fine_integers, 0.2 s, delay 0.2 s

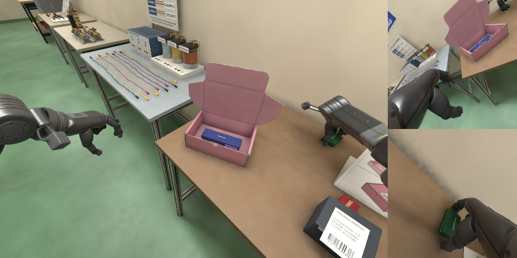R 584 -600 17, -18 -20 -96, 56 -82 7, 84, tips 14 -3 124, 24 96 126, 6 96 126, -10 40 66, -21 39 60. L 420 256 173, 12 -7 -99, -86 50 -14, 59, tips 15 -10 125, 24 -84 126, 6 -83 125, -10 -40 66, -21 -39 60. Base. Head 0 42. Camera 89 0 544, 72 0 -69, 0 -100 0
58379,-59950,1676,28512,8675,-3427,8431,1382,-289,12429,2386,9636,12562,647,9648,12561,-983,3987,6566,-2144,3879,5977,42012,25607,17313,-15288,26616,-1835,5883,1481,-975,12458,2381,-8370,12551,599,-8347,12505,-974,-4047,6607,-2135,-3913,5987,0,0,0,-10,7338

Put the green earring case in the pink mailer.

58228,-59996,1305,28492,8657,-3452,6461,1477,242,12433,2386,9236,12562,647,9248,12561,-986,3991,6563,-2105,3926,5946,42028,25586,17302,-15288,26616,-1832,5907,1485,-932,12460,2374,-8345,12548,594,-8321,12507,-978,-4063,6596,-2124,-3854,5947,3,10,-4,-3,7335
